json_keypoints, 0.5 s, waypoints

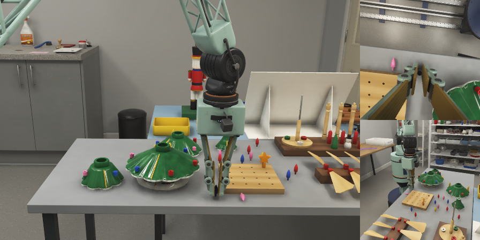R 662 -235 36, 0 0 -100, -57 82 0, 11. Base. Camera -134 -677 513, 78 55 -30, 58 -81 1
{"arm": {"points": [662.3, -234.9, 156.1, 670.9, -247.5, 36.1, 653.1, -222.0, 36.2]}, "base": [0.0, 0.0, 0.000]}

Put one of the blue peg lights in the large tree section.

{"arm": {"points": [661.6, -233.9, 171.6, 667.3, -242.0, 51.6, 655.8, -225.6, 51.6]}}
